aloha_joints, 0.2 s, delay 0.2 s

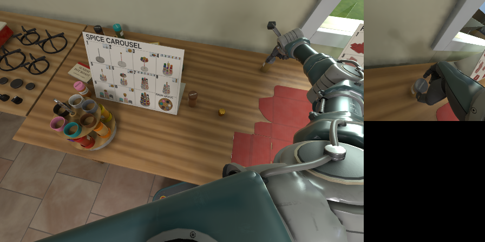R joints 47 56 -59 41 -134 41 -105, 579 -642 94, 20 7 -98, 33 -94 0, 29, tips 15 16 124, 15 78 126, 6 44 74, -10 40 66, -22 40 60. Torso joints 814. Base. Head -17 66. Camera 111 -25 732, 39 -12 -91, -30 -95 0
[0.816, 0.983, -1.025, 0.717, -2.341, 0.709, -1.828, 0.31, 0.015, 0.016, 0.124, 0.015, 0.078, 0.126, 0.006, 0.044, 0.074, -0.010, 0.040, 0.066, -0.022, 0.040, 0.060, 0.814, 0.000, 0.000, 0.000, -0.302, 1.149]

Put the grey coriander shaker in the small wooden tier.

[0.813, 0.965, -1.027, 0.687, -2.343, 0.689, -1.831, 0.09, 0.015, 0.022, 0.124, 0.015, 0.068, 0.126, 0.006, 0.044, 0.074, -0.010, 0.040, 0.066, -0.022, 0.040, 0.060, 0.814, 0.000, 0.000, 0.000, -0.299, 1.149]
